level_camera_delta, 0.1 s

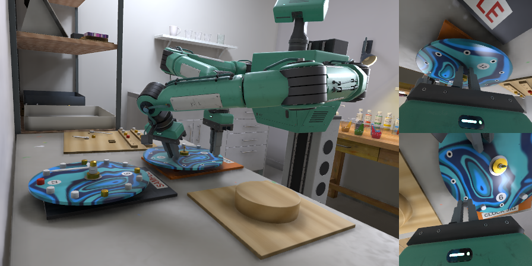R 66 217 840, 0 100 0, -43 0 90, 12. L -62 240 836, 27 84 47, -87 0 50, 13. Base. Camera 292, 2 19 98, 100 -8 0

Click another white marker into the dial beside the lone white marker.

R499508499500500500488 L501507499499500500501 B500500500
